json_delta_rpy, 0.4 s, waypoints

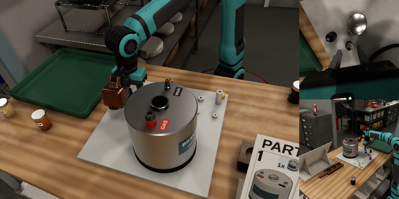R 671 -161 72, 1 0 -100, -24 97 0, 46. Base. Camera 1112 295 652, -54 -47 -70, -57 82 -11

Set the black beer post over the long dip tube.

{"arm": {"position": {"x": 0.2, "y": 0.3, "z": -41.0}}}
